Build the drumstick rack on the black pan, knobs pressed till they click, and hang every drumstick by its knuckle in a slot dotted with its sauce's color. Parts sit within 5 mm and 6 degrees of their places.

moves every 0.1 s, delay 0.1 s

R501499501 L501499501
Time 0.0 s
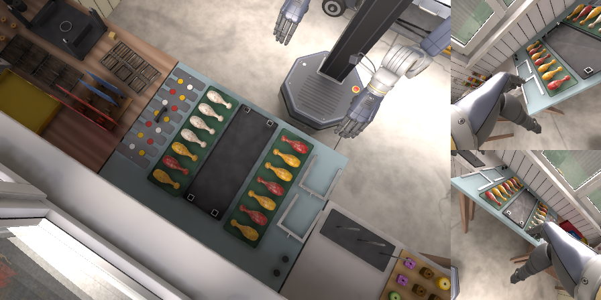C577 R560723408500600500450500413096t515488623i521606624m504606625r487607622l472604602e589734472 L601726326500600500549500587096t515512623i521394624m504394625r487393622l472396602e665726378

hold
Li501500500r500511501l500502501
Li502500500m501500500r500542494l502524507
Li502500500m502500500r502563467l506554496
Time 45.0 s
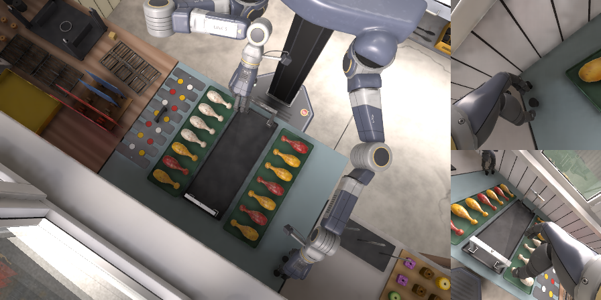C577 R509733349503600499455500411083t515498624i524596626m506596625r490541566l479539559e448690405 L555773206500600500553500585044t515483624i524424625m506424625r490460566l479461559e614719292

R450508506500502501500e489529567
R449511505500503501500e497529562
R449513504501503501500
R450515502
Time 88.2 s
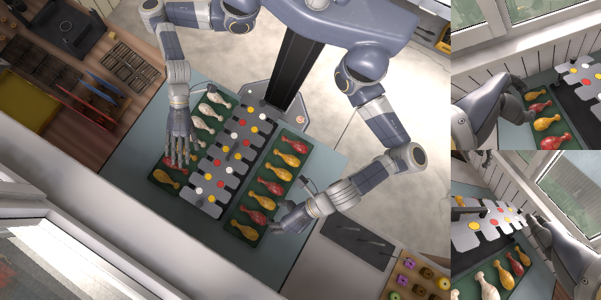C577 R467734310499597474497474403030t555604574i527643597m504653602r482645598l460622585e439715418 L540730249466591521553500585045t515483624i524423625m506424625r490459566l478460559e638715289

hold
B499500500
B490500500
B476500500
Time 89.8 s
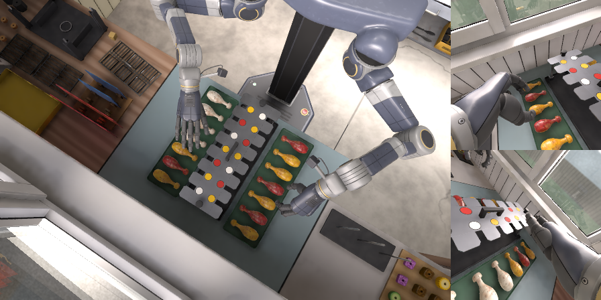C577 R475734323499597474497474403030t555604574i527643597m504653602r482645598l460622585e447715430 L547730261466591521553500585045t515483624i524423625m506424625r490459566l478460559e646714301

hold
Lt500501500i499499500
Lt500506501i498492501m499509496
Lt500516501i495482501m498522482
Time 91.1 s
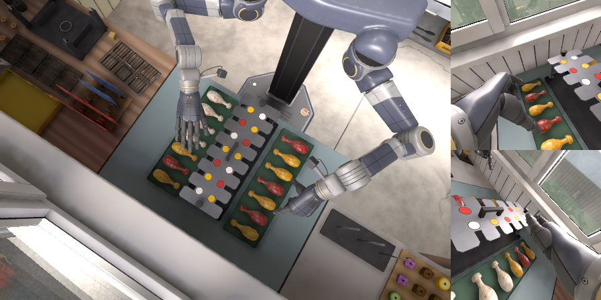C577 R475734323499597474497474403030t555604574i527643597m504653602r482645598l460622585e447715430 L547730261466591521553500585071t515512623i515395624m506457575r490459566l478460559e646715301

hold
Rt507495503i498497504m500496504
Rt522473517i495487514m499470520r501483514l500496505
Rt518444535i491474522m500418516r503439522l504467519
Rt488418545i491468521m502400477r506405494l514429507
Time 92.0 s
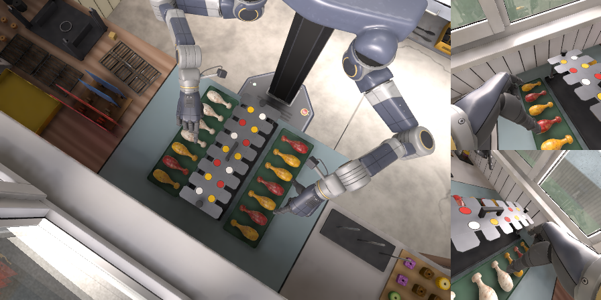C577 R475734323499597474497474403068t520492624i516606624m506544578r490540569l477538565e447715430 L547730261466591521553500585071t515512623i515395624m506457575r490459566l478460559e646715301

Rm500500496r500500497l502500495
Rl501501496
hold
hold
R505504507501502498500t500512502i500493502 L502504510t500491501i500514502
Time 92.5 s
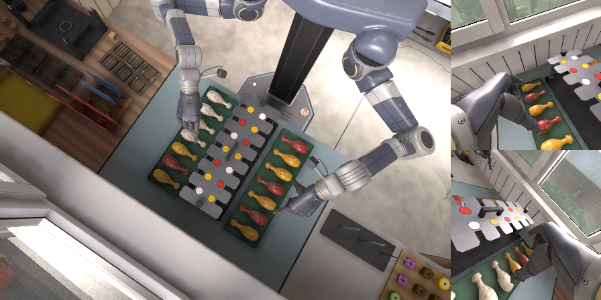C577 R475734323499597474497474403072t515488623i516606624m506544574r490540566l479539560e447715430 L547730261466591521553500585071t515512623i515395624m506457575r490459566l478460559e646715301

R509510514501505496500t500517502i500488502 L505510520499500499500t500487501i500518502
R515517522502508494500i500489501 L507516530t500486501i500516501
R519523528503510493500t499510500i499488500 L509521538499500499500i500510500e516513514
R522526531504511492500t499499500i499499500 L510524543499500498500i500505500e517513516
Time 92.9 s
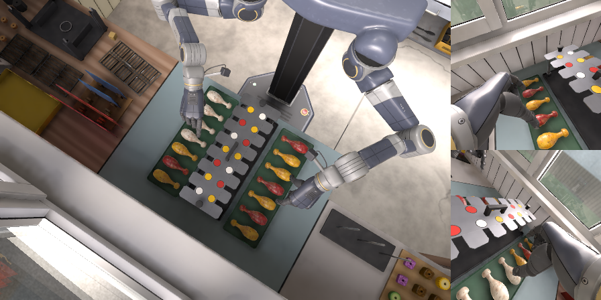C577 R481742331505597477484478404048t515505625i515592626m506544574r490540566l479539560e449721436 L550737273467592520553501585046t515496626i515414625m506457575r490459566l478460559e652720306

R523527533504511491500t500505500i500494501m500500498r500500498l500500498 L510525545499500498500t500497498i500503500e515515517
R523527533504511491500t500502500i500496500m501500500r500501500l501500500 L510525545499500498500t500502500i500502500e514516518
R523528533505512490500t500501499i500498499r500500501l500500501 L510525545t500497500i500507500m500500498r500500499l501500499e513516519
R522529533505512490500t500501499i500499499m500500501r500500501l500500501 L510526545500500498500t500497500i500501500m501500500r500501500l501501500e512516519
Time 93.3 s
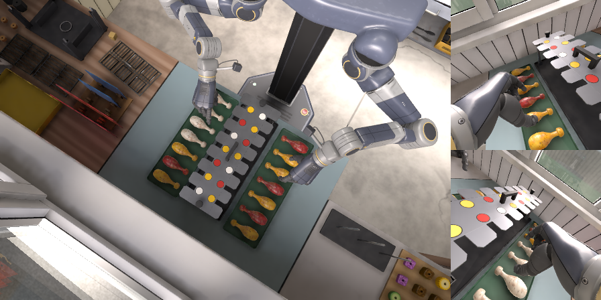C577 R492754346515597481464488407043t515507625i515587626m507544574r490540566l479539560e455731445 L555748293469593518553501585043t515496625i515419625m506457574r490459566l478460559e659727315

R522530532504511491500i500499500 L510526545499500497500t500497500i500499500e510516518
R519531527504510493500t500507500i500492500m500500498r500500498l500500498 L510526544t500497500m500500501r500500501e509517521
R515532520503508494500t500500501i500499500m500499500r499500500l501500500 L510527543499500498500t501500500i500499500e508519523
R511528512502505495500t500499500m500500501r500500501 L508531537t501496500i501505500m500500498r500499499l500499499e507519525
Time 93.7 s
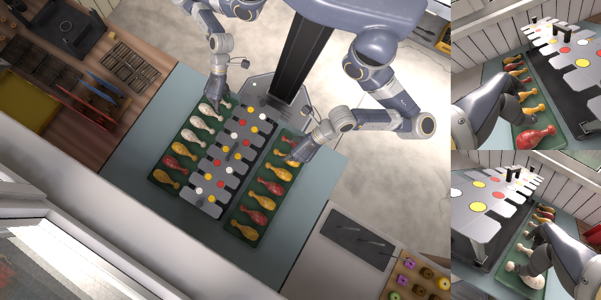C577 R500766357523596483450496413038t515511624i515583625m506544573r490540565l479539559e467741457 L558759310471594517552501585040t515492625i515418625m506457574r490460566l479461559e663735325

R507520506502503497500m500500501r500500501l500500501 L506533529500500498500t500498500i500499500m500499500r499500500l500499500e507517525
R503511503 L504528519t500497500i500502500m500500499e505511520
L502521511499501499500t500499500i500497500m500500501l500500501e504506513
L501512505i500498500
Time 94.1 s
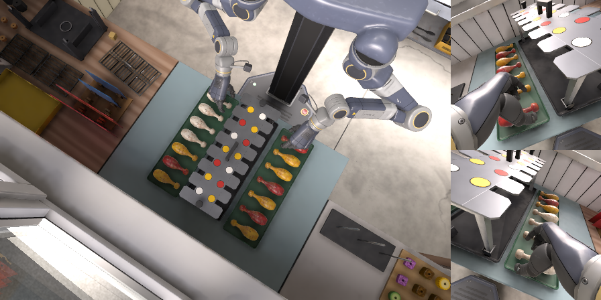C577 R502774359526595484447500415041t515508624i515585625m506543574r490540566l479539560e470743460 L561772321473595516552500585037t515490625i515419625m506456574r490460566l479460559e666740334

Lr501500500
hold
hold
hold
hold
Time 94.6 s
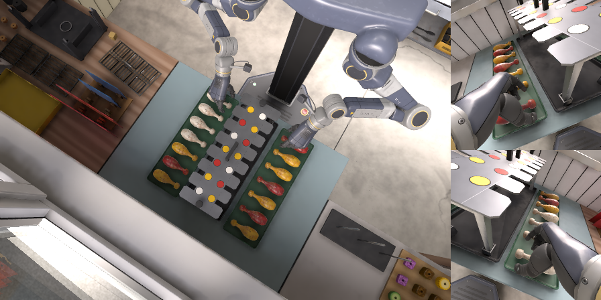C577 R502774359526595484447500415041t515508624i515585625m506543574r490540566l478539560e469743460 L561774322474595516553500585037t515489625i515417625m506456574r490460566l479461560e666741334

hold
L502499502
L503498503
L503498503
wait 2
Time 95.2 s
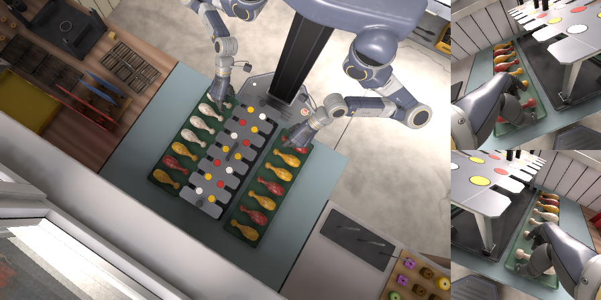C577 R502774359526595484447500415041t515508624i515585625m506543574r490540566l478539560e469743460 L562773323474595516553500585037t515489625i515417625m506456574r490460566l479461560e667740335

R500506501t500503500i500498500 L500507500t500499500i500501500
R499513501500499500500t500511500i500490500 L499514499501501500500t500491500i500510500
R499514501499498500500t500513500i500488500 L499516499t500489500i500512500
R500513501t500511500i500488500 L499514500500501500500t500489500i500512500
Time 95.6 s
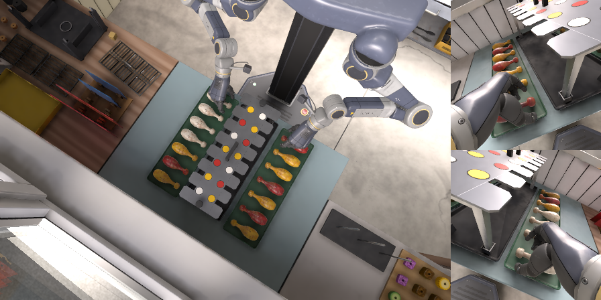C577 R502778359526595484448500414028t515517624i515577625m506543574r490540566l478539560e471742462 L561778322474595517554499584027t515483625i515425626m506456574r490460566l479461560e667741336

R500507501500499500500t500509500i500488500 L500508500t500490500i500513500
R500502500t500508500i500488500 Lt499490500i500513500
Rt500509500i501488500 Lt499489500i500506500
Rt500510500i500494500 Lt499496499i500503499
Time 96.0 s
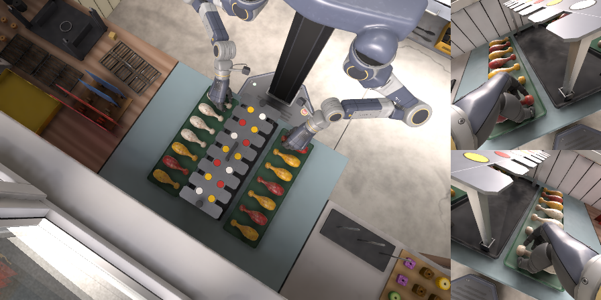C577 R502780359527595484449500414014t515525624i515565626m506543574r490540566l478539560e471742462 L561780322474595517554500584012t516474625i515438626m506456574r490460566l479461560e668741337

Rt500505500i500499500 Lt500495498i501507498m500500499r500500498l500500499
Rt500503498i501495498m500500499r500500499l500500499 Lt500494497i502510497m500500497r500500497l500500497
Rt500504498i501491497m500500497r500500497l501500497 Lt500492498l501500497
Li501508498m500500497r500500497
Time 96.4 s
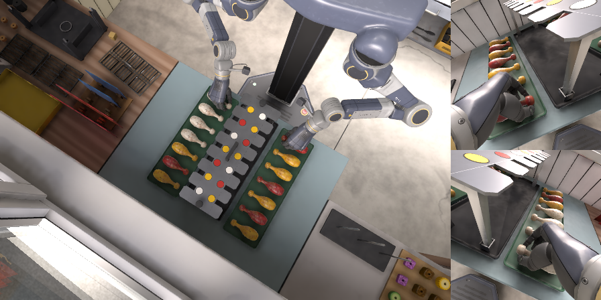C577 R502780359527595484449500414010t516528624i515562625m506544574r490540566l478539559e471742462 L561780322474595517554500584011t516474624i516439625m506456572r491460564l479461558e667741337

Rt500506499i501494499m500500497r500500497l501500497 Lm500500497r500500497l501499498
Rt500505499i501495499m500500497r500500497l500500498 L500498500m500500497l500500498
Rm500500497r500501498l500501498 L501490499500500501500m500500497r500500497l500500498
R500498501 L501480497501500502500t500494499i501505499m500500497l500500498
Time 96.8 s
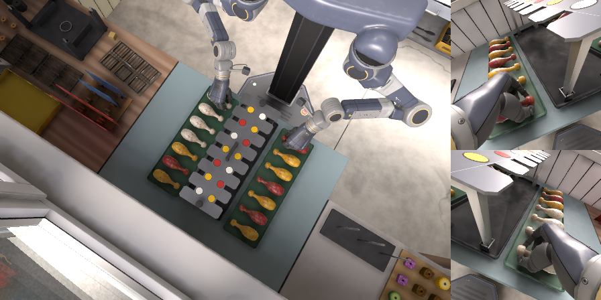C577 R502780359527595484449500414010t516527624i516561626m506544569r490540561l479539556e471742462 L561779322474595517554500584010t516473625i515439626m507456569r491460561l479460555e668740336

R499491501t500506499r500501499 L501467494502500503500r499499499
R498482499 L501456492502500504500t500495499m500500499r499498500l500499500
R497475499 L502450492502500504500m500500501e503476482
R496471499 L501449492503500504500l500500501e502472480
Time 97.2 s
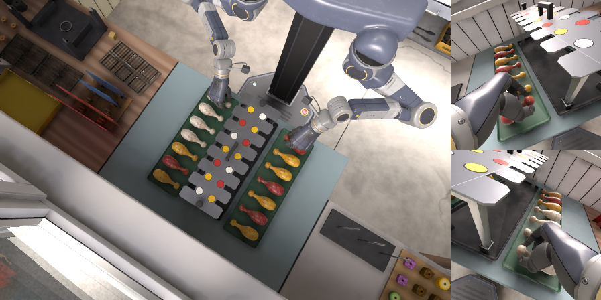C577 R501773359527595484449500414010t515527624i516561626m507544569r490541561l479540555e468740460 L562761318469593520554500584011t516473625i516439626m507456567r490459560l479459554e669732330

R496470499 L497449491503500504500t500494499e497473477
R496470499 L493450488502500504500i500507498e492473474
R496471499 L489451486502500503500t501493498m500500499r500500499l500500499e486470469
R496471499t501507499i501494499m500500499 L485452484t501492498i501508497m500500498e483469467
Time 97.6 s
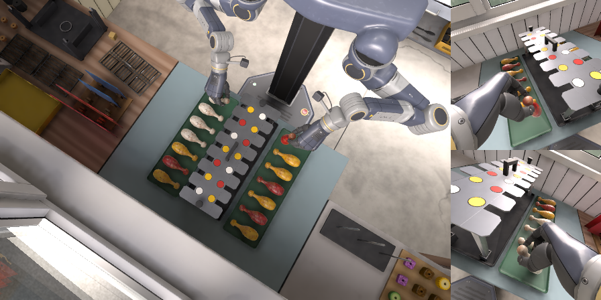C577 R499762358527595484449500414010t515527624i516561626m507544569r490541560l479540555e462736455 L559741313465591523554500584011t515473625i515439626m507456568r490458560l478460555e665719318

R494471499i501493498m500500498r499501499l500500499 L482453483501500502500r500499498l500499498e480469470
R492472499t501508498i501492498r499501498 L482454484501499503500m500500498e478470475
R488474501499500499500m500501498l500501498 L481454486501499503500e478469478
R483476503498501498500m500501498r500501498 L477456489501500503500
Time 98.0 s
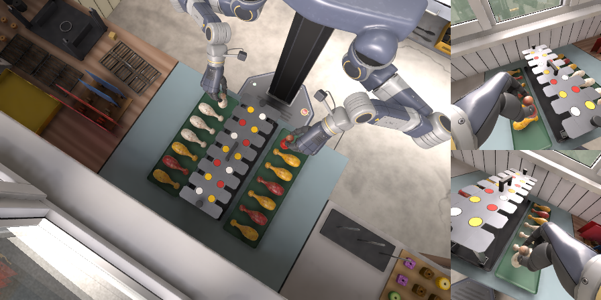C577 R496749357527595484449500414009t515528624i516561626m507544567r490542559l478540554e457729452 L551721306462589524553500585010t516473624i515439625m507456565r490457558l478459553e656705307

R478480504498501497500 L470465501501500502500
R475485505498501496500 L463476514501500502500
R473487506498501496500 L459487524501500503500e456481480
R474487506498500497500 L459496530502499503500e451490481
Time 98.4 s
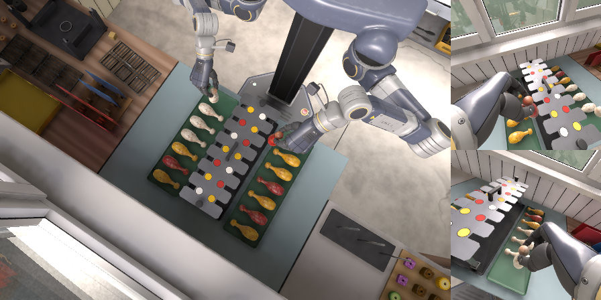C577 R484741359532593481447500415010t515528624i516561626m507545565r490542558l478541553e461729459 L534706310459587526553500585010t516473624i515439625m507456565r490457558l478459553e639693297

R478489505498500498500 L460500533502499503500e451489485
R483491504498501498500 L460500532501500503500e452483491
R491495503 L460499532501500503500e451481496
L460499532501500503500e450482500
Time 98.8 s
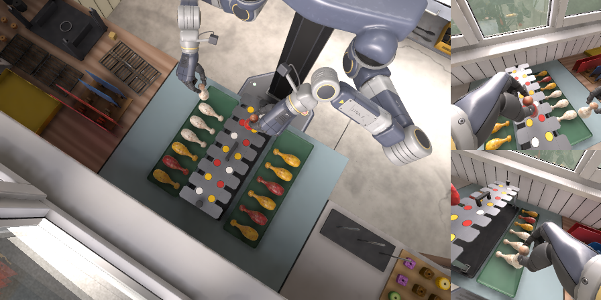C577 R476737360534591478447500415010t515528624i516561626m507545565r490542558l478541553e463729462 L517707322456585528553499585010t516473624i515439625m507456565r490457558l478459553e617686293

L460500532501500503500e450485503
R501499500 L462502531502499503500e451489506
L468514527e458498506
L476527521501500502500e469507504
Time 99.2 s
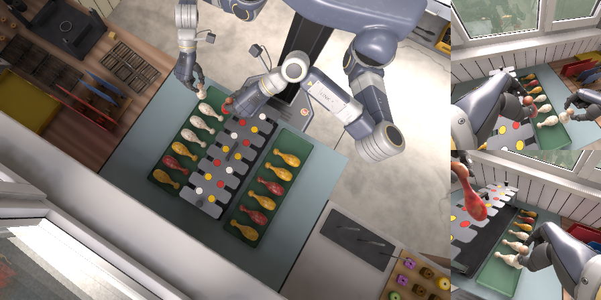C577 R476737360534591478447500415010t515528624i516561626m507545565r490542558l478541553e463729462 L498709338452583530552499585010t516473624i515439625m507456565r490457558l478459553e595682295

L492540510e487518498
L506547499e504524493
L511548494e509526493
L511545495e509526494
